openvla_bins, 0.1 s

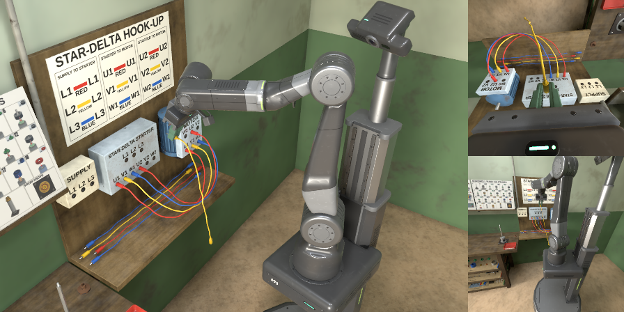R -180 -65 1372, -35 62 70, -54 48 -69, 11. Base. Camera 1903, 0 -82 -57

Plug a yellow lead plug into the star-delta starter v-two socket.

125 140 144 126 129 127 0 128 128 128
